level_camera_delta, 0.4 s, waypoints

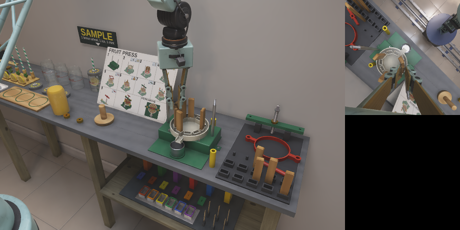R 2 551 902, 0 100 0, -99 0 -13, 20. Camera 737, -1 56 83, 100 2 0

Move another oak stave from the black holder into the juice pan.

R543440461499485501499
